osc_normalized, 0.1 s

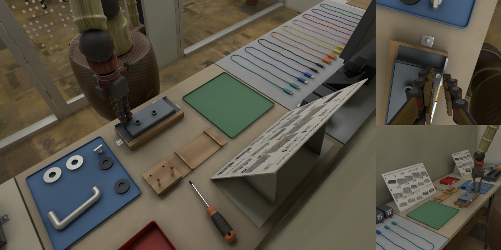R 327 -239 889, 1 0 -100, -100 -6 -1, 15. Base. Camera 826 -517 1479, -39 50 -77, 80 60 -1

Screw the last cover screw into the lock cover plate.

[-0.010, -0.006, 0.000, -0.006, 0.000, 0.350, 0.78, 0.000, 0.000, 0.000]
